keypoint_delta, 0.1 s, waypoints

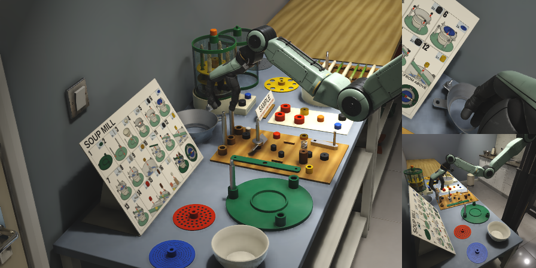R 20 895 1772, -1 100 0, -87 -1 50, 36, tips 19 29 149, 31 83 150, 8 84 150, -14 48 80. Base. Camera 1059, -3 49 87, 100 6 0

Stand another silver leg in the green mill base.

R500505505502500500494499505t500499499i500500500m500500499r500500500 B500500500
